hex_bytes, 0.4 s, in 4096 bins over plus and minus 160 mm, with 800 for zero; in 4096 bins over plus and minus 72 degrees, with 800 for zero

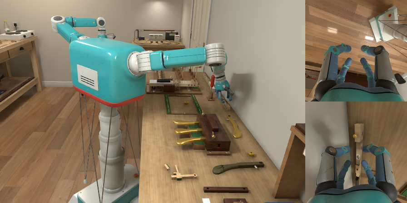R 457 560 1308, 35 93 0, -67 25 70, 43, tips 0 -28 123, 29 0 123, 0 28 123, -28 0 123. L -368 391 1791, 0 100 1, 90 0 -44, 35, tips 0 25 123, 25 0 123, 0 -24 123, -24 0 123. Base. Camera 1460, 1 41 91, 100 -2 0

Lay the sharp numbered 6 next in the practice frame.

81280B87A7F3800803A8D800800800800800800800800800800800800800800800800800800B74800800800800800800800800800800800800800800800
